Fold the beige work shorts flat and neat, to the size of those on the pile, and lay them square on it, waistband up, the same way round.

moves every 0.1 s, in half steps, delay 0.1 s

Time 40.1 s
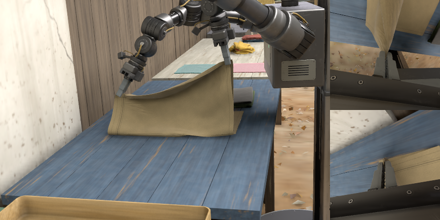C516 R445611702445581482527538589004e521539761 L549581671519598507527488595003e525503605

R506522528494498498500 L520532565498498503500
R507524526494498498500 L519538567498498503500
R506524528493500500500 L519544567496498502500
R506526528494500501500 L520548565496498502500
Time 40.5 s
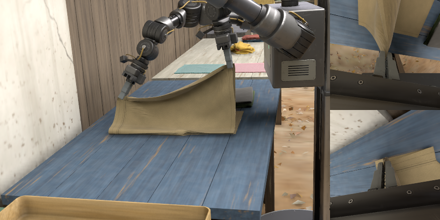C516 R446615706445581479526540588004e521541768 L552587683517598505527491596003e521503620

R508528529494500501500 L520552565495500504500
R508528524493500500500 L519558562495500504500
R507528526493500500500 L519562560495498504500e492530607
R506530523493498500500 L518564557e498534599
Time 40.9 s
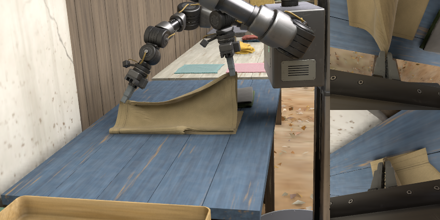C516 R447620712445580475526544586004e521545776 L556598696515599501526495596003e517508643

R506530520493498500500 L516564553498498503500e501540594
R504530519493500500500 L515566550495498504500
R504528519494500501500 L513566546
R504526517494500501500 L513564542496500502500
